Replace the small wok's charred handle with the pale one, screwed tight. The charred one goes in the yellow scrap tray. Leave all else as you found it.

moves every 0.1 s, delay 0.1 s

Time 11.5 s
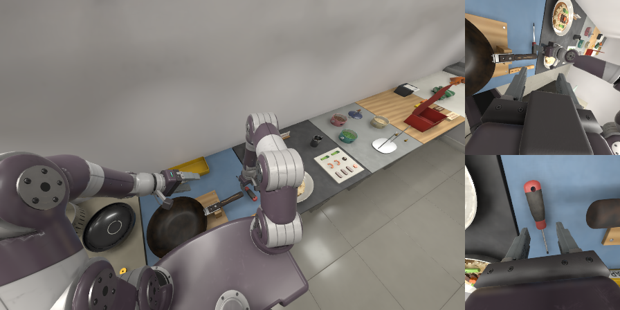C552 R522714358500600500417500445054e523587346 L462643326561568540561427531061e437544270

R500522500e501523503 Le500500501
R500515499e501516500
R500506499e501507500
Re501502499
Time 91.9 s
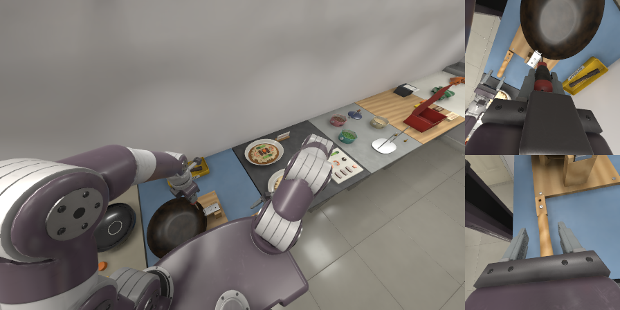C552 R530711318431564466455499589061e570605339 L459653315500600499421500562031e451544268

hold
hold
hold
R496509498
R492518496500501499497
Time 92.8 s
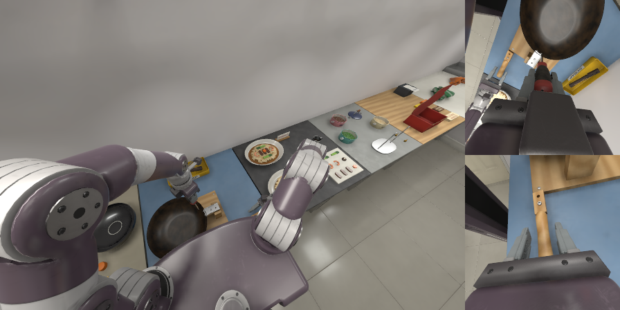C552 R527719317432564466455500590050e569612341 L459653315500600499421500562031e451544268

R500507499
hold
hold
R499499499500501500460
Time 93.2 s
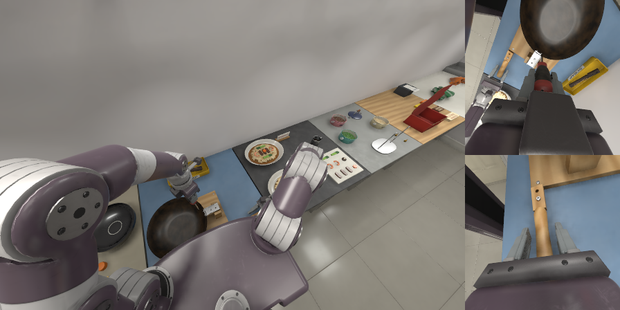C552 R527723316432564465455501589050e569616341 L459653315500600499421500562031e451544268

R499499500500500500460
R500500500501500500460
R500500499501500500490
R500499499500500500490
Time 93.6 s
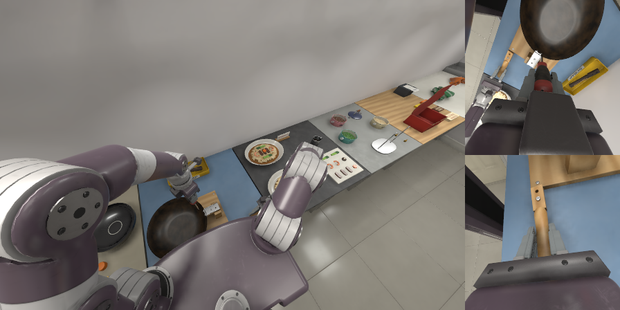C552 R527723317431564466456500590027e569616341 L459653315500600499421501562031e451544268

R499499499500500500490
hold
hold
hold
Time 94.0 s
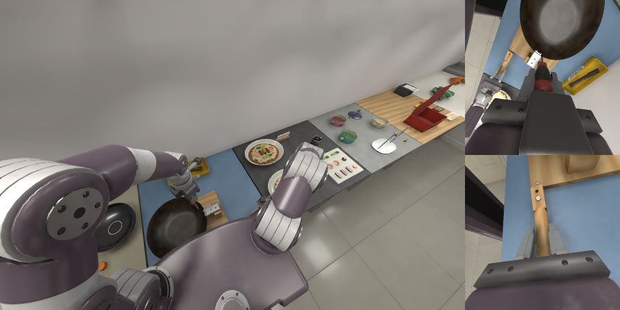C552 R527723317431564466456500590027e569616341 L459653315500600499421500562031e451544268

hold
hold
hold
hold
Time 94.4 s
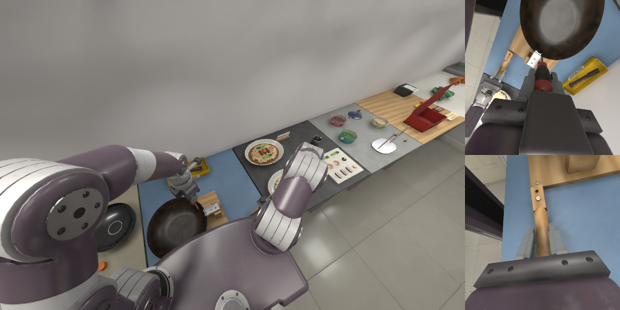C552 R527723317431564466456500590027e569616341 L459653315500600499421501562031e451544268

hold
hold
R499487499
R497475499499500499500
R492467497497500497500
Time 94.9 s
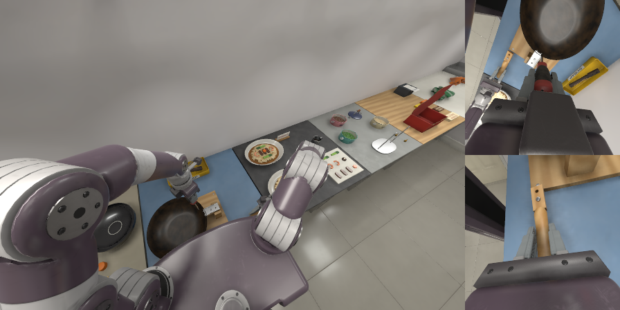C552 R527719317432565466456500590027e569614340 L459653315500600499421501562031e451544268

R486463496496501495500
R480461502496501495500
R476461509496501496500
R473465515496501498500
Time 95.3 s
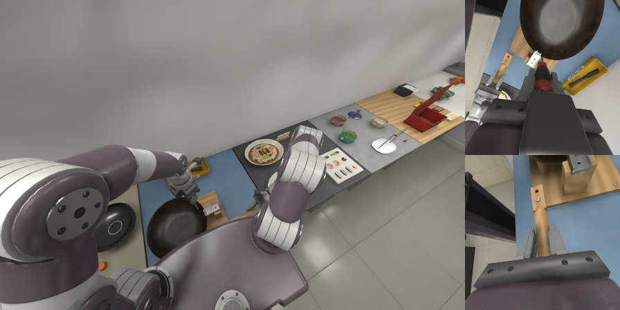C552 R520704318437568463457508590027e560597342 L459653315500600499421500562031e451544269

R470472518497500499500
R468483520498500499500
R467492520
R467498522
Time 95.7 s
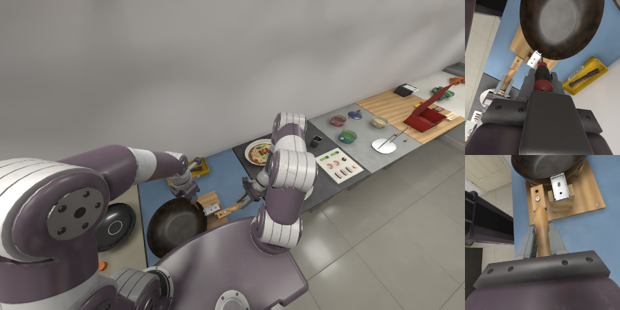C552 R508694326439569461457513589027e544585344 L460653315500600499421500562031e451544268

R469501520
R478506514
R488510508
R495507503
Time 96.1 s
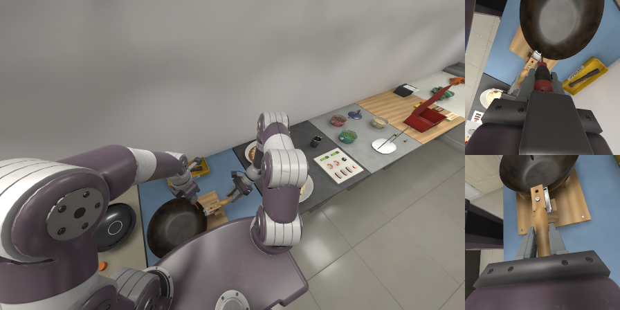C552 R497696333439569461457513589027e532586347 L460653315500600499421501562031e451544268

hold
hold
hold
hold
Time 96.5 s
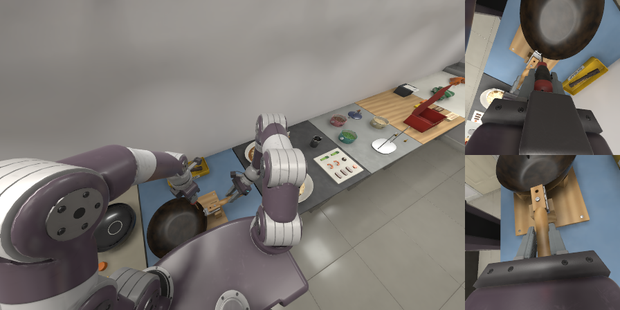C552 R496697333438568461458513590027e531588347 L460653315500600499421501562031e451544268

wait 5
R500499498
hold
hold
hold
R501500498
R501501498 L502499499
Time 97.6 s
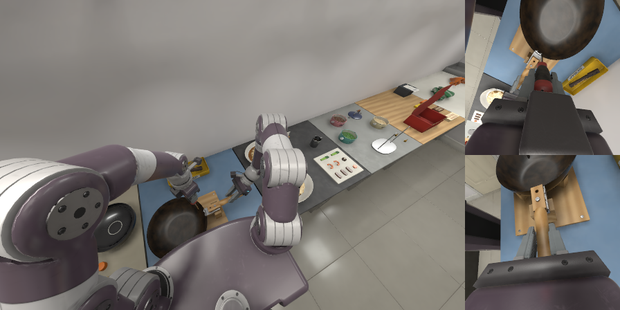C552 R496697333438568461458513590027e531588347 L460653315500600499421501562031e451544268

R501501498 L510502503
R500501498 L518504507
R500503499 L523505509
R500505499 L524506509
